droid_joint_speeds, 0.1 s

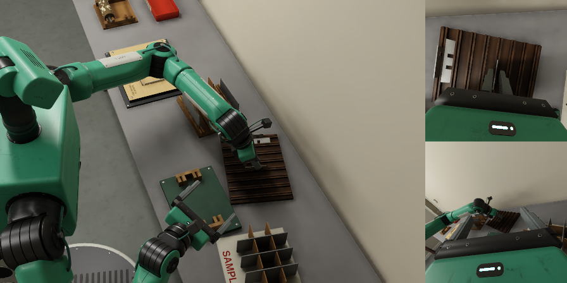R joints 17 41 -6 143 -122 52 26, 491 -154 290, 68 72 -10, 66 -67 -33, 110. L joints 72 36 -80 99 -126 79 63, 673 148 51, 42 0 -91, -2 -100 0, 15. Torso joints 578. Base. Camera 380 -934 1399, 9 66 -75, 99 -13 1

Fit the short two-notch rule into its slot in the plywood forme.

[0.00, 0.00, 0.00, 0.00, 0.00, 0.00, 0.00, 0.00, -0.05, 0.00, -0.02, -0.04, -0.04, -0.06, -0.01, 0.87, 0.000, 0.000, 0.000, 0.00]
